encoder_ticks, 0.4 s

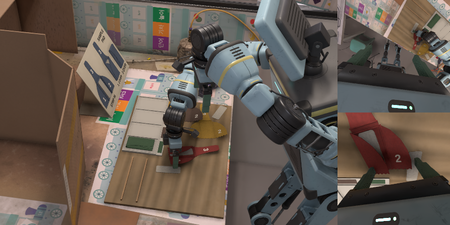R joints 88 38 -103 94 74 -66 -117, 457 -197 797, 0 3 -100, 4 100 3, 106. L joints 146 17 -93 77 -54 106 -116, 433 68 1325, 0 0 -100, 0 -100 0, 110. Torso joints 482. Base. Camera 735 1190 2251, -14 -75 -65, -99 16 3
3050,2482,874,3118,2894,1296,715,106,3705,2240,989,2923,1433,3255,733,110,482,0,0,2048

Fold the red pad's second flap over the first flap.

3038,2473,866,3098,2887,1314,708,106,3703,2237,988,2919,1432,3256,731,110,482,0,0,2048
